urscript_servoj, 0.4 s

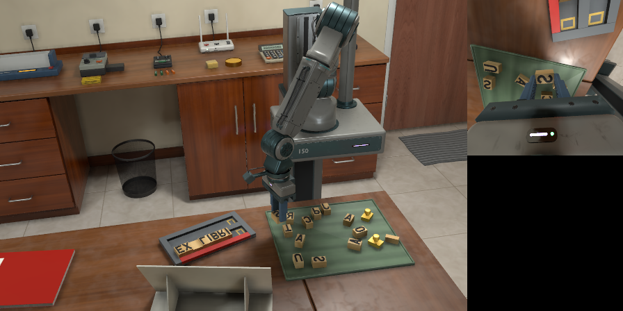R joints 1 42 -33 115 41 35 10, 468 -207 81, 0 1 -100, -95 -32 0, 35. Torso joints 524. Base. Camera 1616 -417 928, -87 7 -49, 11 99 -5
servoj([0.0105, 0.7388, -0.5833, 2.0012, 0.7128, 0.6186, 0.1708])
rq_move(174)
set_torso([0.524])
set_base([0.000, 0.000, 0.0000])

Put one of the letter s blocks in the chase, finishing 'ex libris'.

servoj([0.2585, 0.8143, -0.5565, 1.8398, 0.6668, 0.6823, -0.0252])
rq_move(193)
set_base([0.000, 0.000, 0.0001])
